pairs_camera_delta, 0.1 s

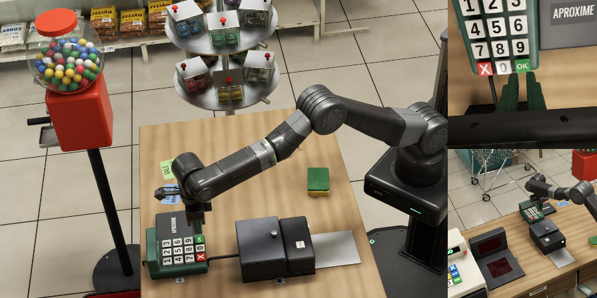R -71 217 1922, 8 72 69, -9 -68 73, 10. Camera 1568, -8 -72 -69

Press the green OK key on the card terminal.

position x=+1 y=-35 z=-30 rotation rx=-0.1 ry=+0.2 rz=-0.3 grip=+30
